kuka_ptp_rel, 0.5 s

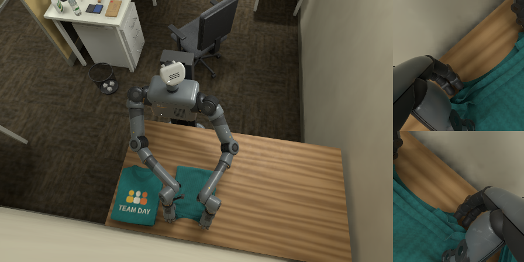R joints 63 4 -55 53 35 -69 53, 672 99 37, -19 5 -98, 98 11 -19, 52, tips 17 12 124, 27 81 125, 6 81 124, -16 81 121. L joints 36 41 -27 79 48 -70 17, 672 287 34, -19 -5 -98, -97 14 18, 53, tips 17 -12 123, 27 -81 125, 6 -81 124, -16 -81 121. Torso joints 582. Base. Camera 786 263 1557, -41 -7 -91, -16 99 0

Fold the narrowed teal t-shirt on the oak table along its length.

R: PTP_REL {A1 -0.31, A2 0.21, A3 -0.71, A4 -0.21, A5 -2.27, A6 2.67, A7 0.98}
R: GRIP(52.4)
L: PTP_REL {A1 -0.48, A2 -0.34, A3 0.33, A4 -0.22, A5 -1.29, A6 3.29, A7 -0.25}
L: GRIP(52.8)
